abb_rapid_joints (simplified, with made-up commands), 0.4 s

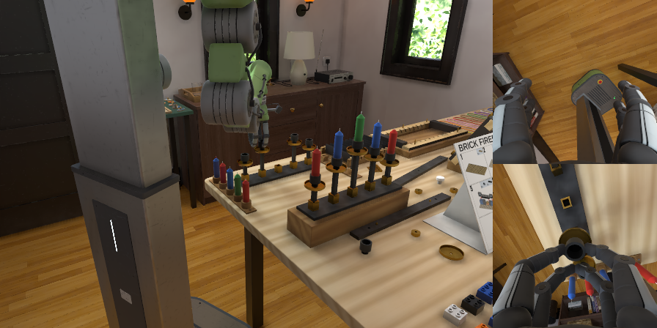R joints -25 -22 75 55 128 138 -78, 439 -28 150, 0 1 -100, -64 -76 -1, 23, tips 18 -19 146, 18 20 146, -18 5 145, -18 -5 145. L joints 80 -45 65 91 57 -144 112, 128 464 127, 0 0 -100, 70 -71 0, 126, tips 18 74 147, 18 -74 147, -18 -74 147, -18 74 147. Torso joints 742. Base. Camera -593 -709 599, 75 53 -40, 57 -82 -2
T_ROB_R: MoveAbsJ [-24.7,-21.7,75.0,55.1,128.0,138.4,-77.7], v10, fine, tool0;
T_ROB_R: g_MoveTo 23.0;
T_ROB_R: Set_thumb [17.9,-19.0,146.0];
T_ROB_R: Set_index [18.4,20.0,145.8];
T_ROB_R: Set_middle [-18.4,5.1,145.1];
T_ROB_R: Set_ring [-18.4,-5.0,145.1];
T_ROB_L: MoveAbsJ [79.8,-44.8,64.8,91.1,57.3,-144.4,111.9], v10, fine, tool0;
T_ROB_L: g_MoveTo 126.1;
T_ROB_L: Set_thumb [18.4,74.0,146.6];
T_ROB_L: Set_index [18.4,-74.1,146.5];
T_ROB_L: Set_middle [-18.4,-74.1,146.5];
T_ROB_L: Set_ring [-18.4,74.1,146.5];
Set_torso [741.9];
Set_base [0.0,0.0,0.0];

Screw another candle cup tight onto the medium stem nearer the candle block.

T_ROB_R: MoveAbsJ [-24.9,-13.7,63.2,62.0,123.3,143.9,-28.8], v150, fine, tool0;
T_ROB_R: g_MoveTo 8.1;
T_ROB_R: Set_thumb [18.1,-1.4,138.6];
T_ROB_R: Set_index [18.4,-5.6,135.2];
T_ROB_R: Set_middle [-18.4,-17.5,132.1];
T_ROB_R: Set_ring [-18.4,17.6,132.1];
T_ROB_L: MoveAbsJ [79.8,-44.8,64.8,91.1,57.3,-144.5,112.0], v10, fine, tool0;
Set_base [0.0,-0.2,0.0];
